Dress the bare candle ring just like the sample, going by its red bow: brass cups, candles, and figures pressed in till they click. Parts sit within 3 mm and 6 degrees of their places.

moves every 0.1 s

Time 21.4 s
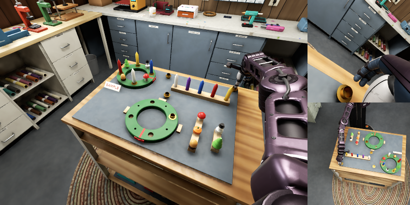C546 R604616398500600500556500583041t513513604i520566605m506566605r491534556l483533550e573561318 E480546

R510501501 B500499507
R513501499500502500500 B500499509
R516501497499503500500 B500499511
R518501495499503500500 B500499514
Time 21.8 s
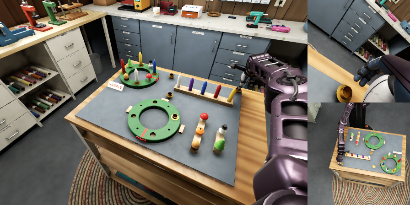C546 R609616395500600500559500581041t513513604i520566605m506566605r491534556l483533550e576560316 E480546

R520501492500503500500 B500499516
R522502490500504500500 B499499518
R524502487500504500500 B499499520
R525501485499504500500 B500498521
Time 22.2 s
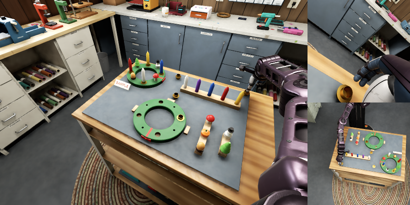C546 R617616389499600500562500578041t513513604i520566605m506566605r491534556l483533550e582559311 E480546

R527501484499505500500 B500498523
R527501484499505500500 B500498523
R527501482500505500500 B500499524
R527501479500505500500 B500498525
